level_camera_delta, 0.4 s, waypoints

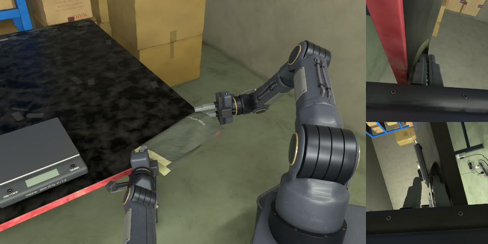R 74 700 952, -98 12 -16, 15 98 -14, 18. L -102 704 751, -5 15 99, -16 -98 14, 2. Camera 1524, 2 62 79, 100 -3 0

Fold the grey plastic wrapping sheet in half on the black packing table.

R545493508 L501500500500500500502
